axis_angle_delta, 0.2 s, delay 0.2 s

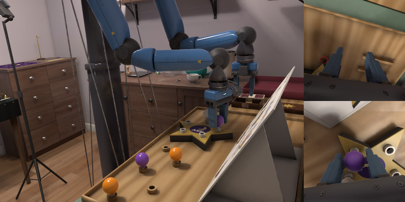R 494 -51 70, 0 0 -100, -27 -96 0, 49. L 516 165 128, 0 -1 -100, 99 15 0, 48. Base. Camera 821 -860 417, -58 76 -29, 81 59 -7

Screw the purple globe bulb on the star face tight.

right position: -0.1 0.0 0.0; rotation: -0.01 -0.01 1.00 23.6; gripper: 4.5
left position: 0.0 0.0 0.0
base: 0.0 0.0 0.0
